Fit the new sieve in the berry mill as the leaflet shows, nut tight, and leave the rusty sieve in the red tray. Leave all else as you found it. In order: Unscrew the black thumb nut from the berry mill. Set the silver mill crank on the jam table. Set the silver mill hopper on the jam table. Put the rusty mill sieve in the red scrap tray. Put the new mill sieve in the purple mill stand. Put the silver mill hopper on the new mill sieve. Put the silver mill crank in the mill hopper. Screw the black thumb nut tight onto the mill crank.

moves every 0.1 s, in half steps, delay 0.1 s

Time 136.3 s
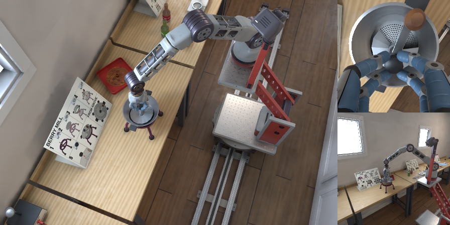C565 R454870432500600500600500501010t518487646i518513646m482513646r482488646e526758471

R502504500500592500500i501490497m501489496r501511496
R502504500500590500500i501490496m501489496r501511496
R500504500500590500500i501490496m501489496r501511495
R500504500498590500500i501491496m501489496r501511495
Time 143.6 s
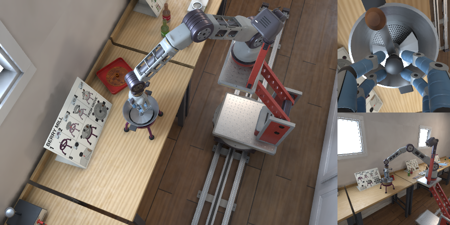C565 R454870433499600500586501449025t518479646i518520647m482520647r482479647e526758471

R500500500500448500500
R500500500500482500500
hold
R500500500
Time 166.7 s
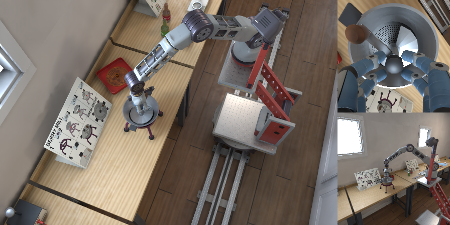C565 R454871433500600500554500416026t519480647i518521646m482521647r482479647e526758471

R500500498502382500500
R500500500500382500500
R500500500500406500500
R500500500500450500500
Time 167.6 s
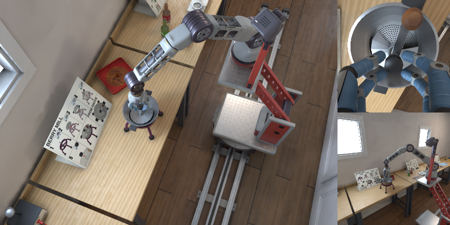C565 R454871433500600500600500503026t519480647i518521646m482521647r482479647e526758471

R500500500500508500500
R500500500500510500500t500506500i500496500m500495500r500505500
R500500500500512500500t500506500i500496500m500495500r500505500
R500500500500514500500t500506500i500496501m500499500r500501500
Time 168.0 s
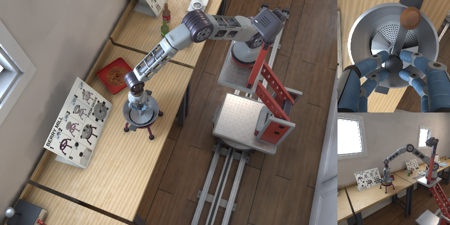C565 R454871433500600500600500499016t519486647i518517646m482517647r482483647e526758471

R500500500500520500500t500500499i500496500r500499499
R502502500500536500500i500495500
R502502500500554500500t500507497i500494497m500492497r500508497
R500500500498580500500t500515495i500487494m500483493r500517494
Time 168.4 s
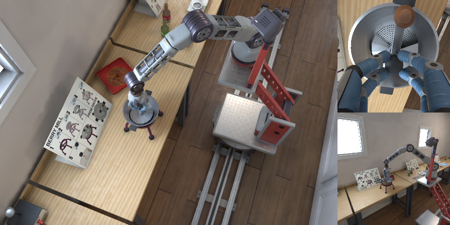C565 R454871433500600500599500483011t519486647i518514647m482517647r482484646e526758471

R498500500498604500500t500520492i500479489m500475488r500525489
R500500500498616500500t499516493i500481491m500478490r500522491
R500498498500618500500t499515493i500480490m500476489r500522490
R500498498500620500500t499515492i500479489m500475488r500523489
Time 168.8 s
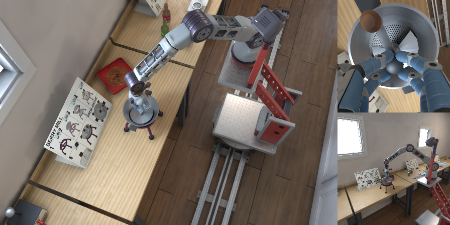C565 R454871433500600500568500427002t520493646i518511645m482515646r482487645e526758471

R500498498500620500500
R498498500498620500500
R498498500498620500500
R498498500498620500500
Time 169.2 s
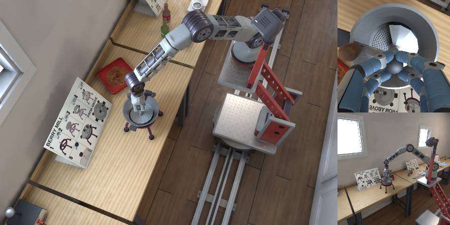C565 R455871433500600500493500400002t520493646i518511645m482514646r482487646e526758470

R498498500498620500500
R498498502498620500500
R498498502498620500500
R498498502498618500500
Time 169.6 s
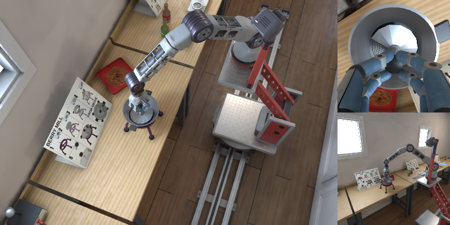C565 R455871432500600500422500437002t520493646i518511645m482513646r482487646e526758470

R500498502498618500500
R500498502500620500500
R500498502500618500500
R500498502498608500500
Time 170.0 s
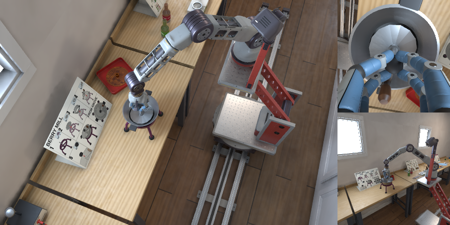C565 R454871432500600500401500514002t520493646i518511645m482513646r482487646e526758470

R499498504498594500500
R499498504498578500500
R502498502500566500500
R502498502500548500500
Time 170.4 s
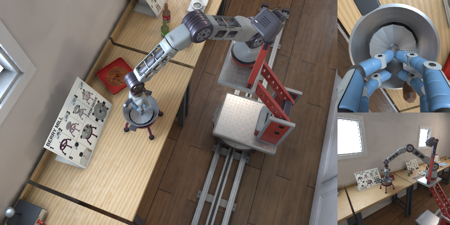C565 R454871432500600500431500572000t520494645i518510645m482513646r482488646e526758470

R500500500500484500500
hold
hold
hold
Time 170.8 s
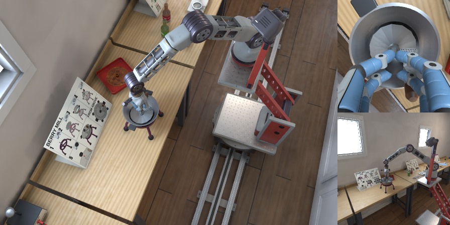C565 R454871433501600500432500574000t521495645i518511645m482512645r482488646e526759470

hold
Rt498511494i500481491m500479490r500522490
Rt499502498i500490496m500489495r500511495
Rt499489501i500505500m500503500r500497500
Rt498483502i500512501m500510501r500490501
